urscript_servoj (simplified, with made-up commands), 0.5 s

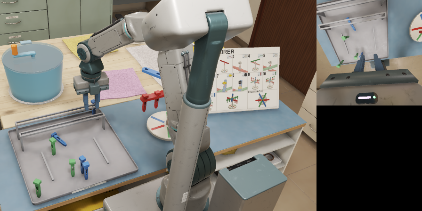R joints -7 18 10 111 -5 51 26, 492 118 1071, 0 -1 -100, -11 -99 1, 27. Torso joints 588. Base. Camera -497 534 1901, 65 -46 -60, -51 -85 10
servoj([-0.1237, 0.3210, 0.1761, 1.9424, -0.0835, 0.8874, 0.4516])
rq_move(193)
set_torso([0.588])
set_base([0.000, 0.000, 0.0000])

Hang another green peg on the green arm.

servoj([-0.2578, 0.6469, 0.2384, 1.7226, -0.2126, 0.7961, 0.3038])
set_base([0.000, 0.000, 0.0004])
